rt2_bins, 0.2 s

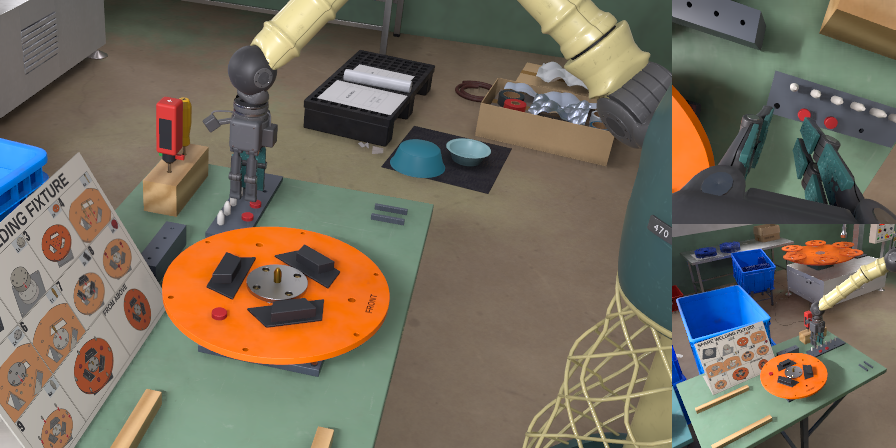R 716 -532 111, 1 1 -100, -64 -76 -1, 38. Base. Camera 1308 812 911, -44 -74 -51, -88 46 9

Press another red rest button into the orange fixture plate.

0 118 111 112 128 128 128 168 128 128 128
